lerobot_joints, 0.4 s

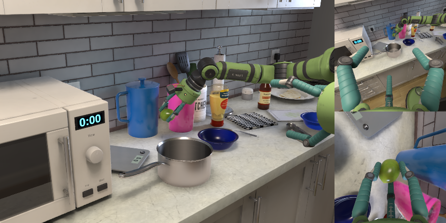R joints 19 69 -13 92 -128 64 -60, 546 -534 130, 58 -21 -79, 74 -27 62, 47. L joints 24 26 13 141 -84 84 9, 374 95 367, 32 -93 -18, -87 -36 32, 102. Torso joints 836. Camera 648 662 545, -8 -94 -32, -100 8 1
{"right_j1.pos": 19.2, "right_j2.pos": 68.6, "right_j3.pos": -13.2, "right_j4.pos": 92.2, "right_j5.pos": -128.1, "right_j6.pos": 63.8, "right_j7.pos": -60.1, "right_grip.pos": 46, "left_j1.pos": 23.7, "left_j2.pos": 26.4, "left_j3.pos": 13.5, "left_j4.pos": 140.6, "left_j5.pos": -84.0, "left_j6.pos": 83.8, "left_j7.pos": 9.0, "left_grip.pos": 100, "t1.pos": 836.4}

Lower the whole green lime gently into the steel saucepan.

{"right_j1.pos": 19.4, "right_j2.pos": 69.4, "right_j3.pos": -13.3, "right_j4.pos": 98.2, "right_j5.pos": -128.6, "right_j6.pos": 67.9, "right_j7.pos": -55.7, "right_grip.pos": 42, "left_j1.pos": 23.6, "left_j2.pos": 26.5, "left_j3.pos": 13.6, "left_j4.pos": 140.6, "left_j5.pos": -83.9, "left_j6.pos": 83.8, "left_j7.pos": 8.9, "left_grip.pos": 100, "t1.pos": 836.4}
